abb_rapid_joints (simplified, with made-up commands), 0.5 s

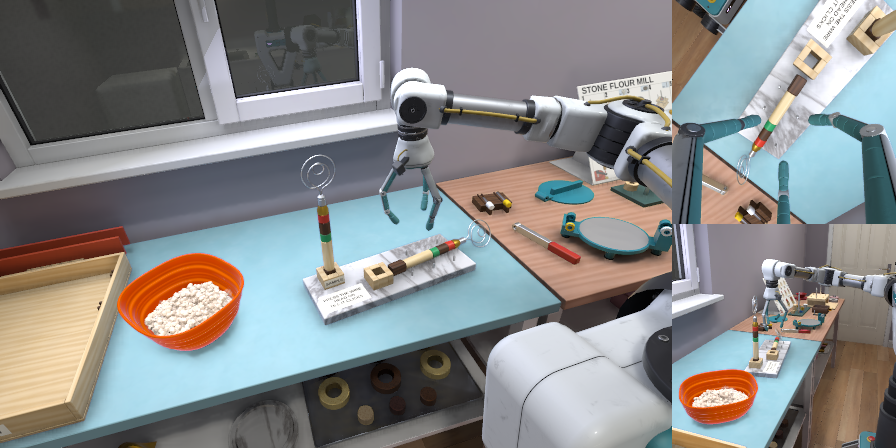R joints 99 31 -81 97 90 -103 53, 642 -120 149, 1 -7 -100, 98 22 0, 79, tips 0 -43 199, 39 23 199, -43 24 199. Torso joints 257. Base. Camera -55 247 637, 82 -20 -53, -29 -95 -8
MoveAbsJ [98.7,31.4,-81.2,97.1,89.9,-103.1,52.7], v10, fine, tool0;
g_MoveTo 78.7;
Set_thumb [0.0,-43.3,199.4];
Set_index [38.8,23.3,199.2];
Set_middle [-42.5,23.9,199.5];
Set_torso [256.8];
Set_base [0.0,0.0,0.0];

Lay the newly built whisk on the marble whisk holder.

MoveAbsJ [95.9,29.6,-81.7,91.8,91.0,-102.5,50.7], v50, fine, tool0;
g_MoveTo 65.5;
Set_thumb [0.0,-37.6,199.5];
Set_index [32.7,18.9,199.7];
Set_middle [-35.1,20.6,199.6];
Set_base [-0.1,0.0,0.0];
